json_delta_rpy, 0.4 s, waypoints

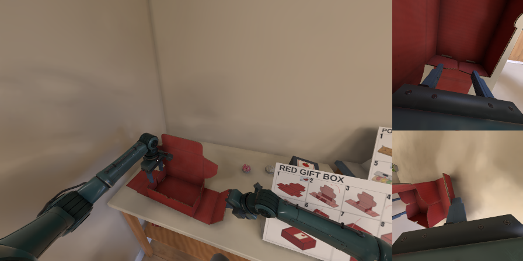R 443 -71 832, 36 46 -81, -21 -81 -55, 0. L 528 277 863, 1 2 -100, -97 25 -1, 67. Base. Camera 116 12 1396, 84 13 -52, 15 -99 0

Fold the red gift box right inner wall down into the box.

{"right": {"position": {"x": 1.4, "y": 0.9, "z": -5.7}, "rotation": {"roll": 0.7, "pitch": 0.0, "yaw": 0.0}, "grip": 0.04}, "left": {"position": {"x": 1.0, "y": 0.3, "z": -1.9}, "grip": 0.59}, "base": {"forward": 0.0, "left": -0.1, "turn_left": 0.0}}
